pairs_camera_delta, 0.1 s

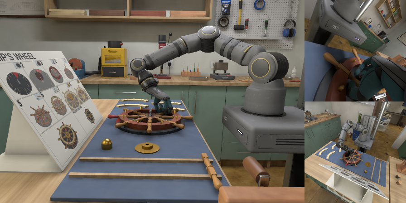R 44 52 883, 11 98 17, 66 6 -75, 9, tips 14 24 90, 15 54 91, 6 37 60. Base. Camera 268, 1 -98 -21

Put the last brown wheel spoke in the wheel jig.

position x=+2 y=-28 z=-14 rotation rx=+0.2 ry=-1.0 rz=+0.0 grip=-1 thumb thumb_x=+0 thumb_y=+0 thumb_z=+0 index index_x=+0 index_y=+0 index_z=+0 middle middle_x=+0 middle_y=+0 middle_z=+1
